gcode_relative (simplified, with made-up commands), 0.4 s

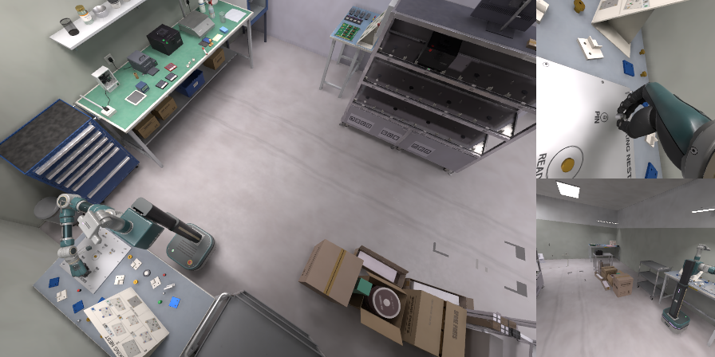R 454 -244 929, 21 -12 -97, 50 87 0, 7, tips 15 32 124, 24 55 126, 6 53 125, -10 42 56, -22 42 51. Base. Camera -127 846 2585, -36 -21 -91, -51 86 1

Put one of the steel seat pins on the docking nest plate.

G91 G1 X-2.1 Y1.7 Z-24.8 A0.0 B0.0 C0.0 S0.0
